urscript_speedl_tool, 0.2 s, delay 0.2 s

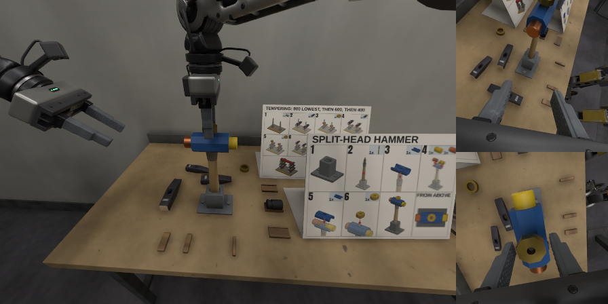R -43 163 332, 0 100 0, -2 0 -100, 48. L -258 158 300, 70 70 10, 15 0 -99, 55. Base. Head -12 35. Camera 461, 0 57 82, 100 0 0

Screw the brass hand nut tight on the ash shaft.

speedl(in_tool([0.000, 0.000, 0.000, 0.00, -0.01, -1.49]), a=5) # right
rq_move(144) # right
speedl(in_tool([0.000, 0.000, 0.000, 0.00, 0.00, 0.00]), a=5) # left
rq_move(129) # left
set_base([0.000, 0.000, 0.00])
set_head([0.00, 0.00])
